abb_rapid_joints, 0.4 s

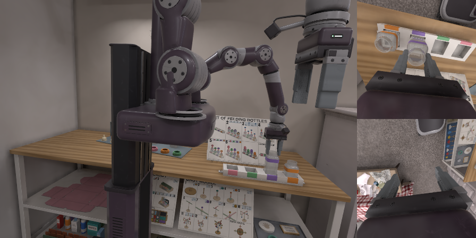R joints 12 -8 17 117 0 54 -12, 331 -247 440, 0 0 -100, 0 100 0, 94. L joints 21 54 16 88 0 22 68, 461 338 143, 1 0 -100, -100 2 -1, 43. Torso joints 864. Base. Camera 139 -673 455, -17 97 -17, 98 18 5
T_ROB_R: MoveAbsJ [12.3,-8.1,17.4,116.9,0.0,53.9,-12.3], vmax, fine, tool0;
T_ROB_R: g_MoveTo 94.0;
T_ROB_L: MoveAbsJ [20.5,53.7,15.8,87.8,0.3,22.0,68.1], vmax, fine, tool0;
T_ROB_L: g_MoveTo 42.9;
Set_torso [863.8];
Set_base [0.0,0.0,0.0];

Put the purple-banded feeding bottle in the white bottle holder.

T_ROB_R: MoveAbsJ [12.3,-8.2,17.4,116.9,0.0,53.9,-12.3], vmax, fine, tool0;
T_ROB_L: MoveAbsJ [20.5,53.9,15.8,87.7,0.3,21.9,68.2], vmax, fine, tool0;
T_ROB_L: g_MoveTo 64.0;
